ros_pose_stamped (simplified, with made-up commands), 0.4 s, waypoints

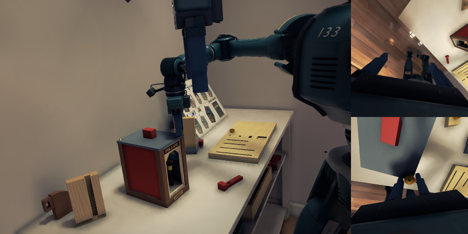R 436 -262 225, 0 1 -100, -12 -99 -1, 33. L 403 205 469, 0 0 -100, 0 -100 0, 110. Base. Camera 437 653 540, 1 -96 -28, -99 2 -11
right_pose: {position: {x: 0.4364, y: -0.2616, z: 0.2247}, orientation: {x: -0.998, y: 0.060, z: 0.003, w: 0.003}}
right_gripper: {position: 0.0326}
left_pose: {position: {x: 0.4027, y: 0.2048, z: 0.4694}, orientation: {x: -1.000, y: -0.001, z: 0.000, w: 0.000}}
left_gripper: {position: 0.1100}
base: {forward: 0.0000, left: 0.0000, turn_left: 0.000}

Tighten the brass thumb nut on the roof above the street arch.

right_pose: {position: {x: 0.4364, y: -0.2611, z: 0.2249}, orientation: {x: -0.908, y: -0.419, z: 0.000, w: 0.002}}
left_pose: {position: {x: 0.4027, y: 0.2047, z: 0.4697}, orientation: {x: -1.000, y: -0.001, z: 0.000, w: 0.000}}
